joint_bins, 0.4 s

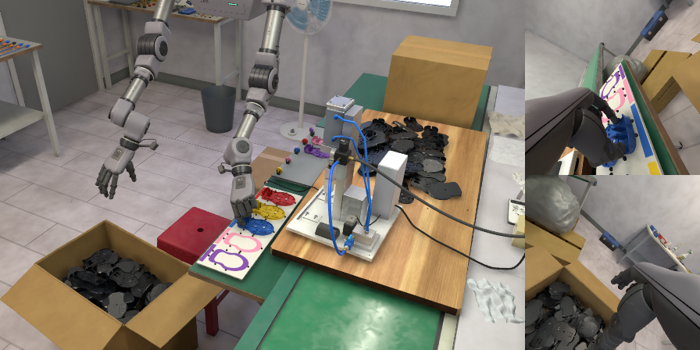R joints 42 -10 24 147 34 -150, 641 -76 51, -1 -11 -99, 100 -9 0, 96, tips 15 -12 123, 26 105 124, 5 106 125, -16 106 122, -40 102 103. L joints 22 3 37 -53 -29 46, 582 376 35, 1 38 -92, -97 -22 -10, 19, tips 15 -22 124, 22 -69 126, 5 -43 71, -11 -41 62, -27 -38 57. Torso joints 580. Base. Camera 1657 929 963, -77 -36 -53, -44 90 2

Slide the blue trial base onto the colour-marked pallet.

128 128 128 128 128 128 255 128 128 128 128 128 128 128 128 128 128 128 128 128 128 128 127 128 132 132 126 124 67 128 128 128 128 128 128 128 129 129 128 129 129 128 129 129 128 128 128 128
